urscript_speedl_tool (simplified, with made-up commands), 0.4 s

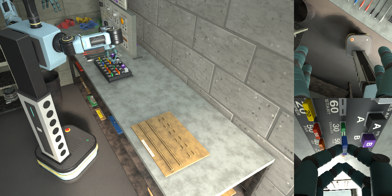R -246 863 1528, 27 89 -38, 87 -5 50, 1, tips 19 -6 130, 19 11 131, -19 3 130, -19 -6 130. L -720 567 1785, 0 100 0, 86 0 -50, 112, tips 19 66 131, 19 -66 131, -19 -66 131, -19 66 131. Base. Camera 1828, 1 63 78, 100 -1 0

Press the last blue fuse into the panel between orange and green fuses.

right: speedl(in_tool([0.061, -0.002, -0.009, -0.01, 0.01, 0.01]), a=5)
right: rq_move(255)
right: set_thumb([0.000, 0.000, 0.000])
right: set_index([0.000, 0.000, 0.000])
right: set_middle([0.000, 0.000, 0.000])
right: set_ring([0.000, 0.000, 0.000])
left: speedl(in_tool([0.000, -0.001, 0.000, 0.00, 0.00, 0.00]), a=5)
left: rq_move(0)
left: set_thumb([0.000, 0.000, 0.000])
left: set_index([0.000, 0.000, 0.000])
left: set_middle([0.000, 0.000, 0.000])
left: set_ring([0.000, 0.000, 0.000])
set_base([0.000, 0.000, 0.000])
